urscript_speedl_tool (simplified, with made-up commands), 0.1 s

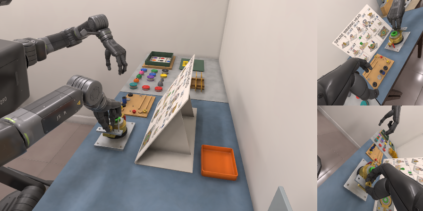R -161 450 625, 14 99 0, 14 -2 99, 10, tips 13 35 124, 24 57 124, 7 61 124, -10 43 56, -22 42 51. L -192 371 976, 0 100 0, -82 0 57, 61, tips 15 -9 124, 24 -85 126, 6 -85 125, -10 -40 66, -21 -40 59. Base. Camera 533, 2 50 87, 100 -3 0

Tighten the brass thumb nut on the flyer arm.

right: speedl(in_tool([0.000, 0.000, 0.000, 0.00, 0.00, 0.00]), a=5)
right: rq_move(255)
right: set_thumb([0.000, 0.000, 0.000])
right: set_index([0.000, 0.000, 0.000])
right: set_middle([0.000, 0.000, 0.000])
right: set_ring([0.000, 0.000, 0.000])
right: set_little([0.000, 0.000, 0.000])
left: speedl(in_tool([0.000, 0.000, 0.000, 0.00, 0.00, 0.00]), a=5)
left: rq_move(93)
left: set_thumb([0.000, 0.000, 0.000])
left: set_index([0.000, 0.000, 0.000])
left: set_middle([0.000, 0.000, 0.000])
left: set_ring([0.000, 0.000, 0.000])
left: set_little([0.000, 0.000, 0.000])
set_base([0.000, 0.000, 0.00])
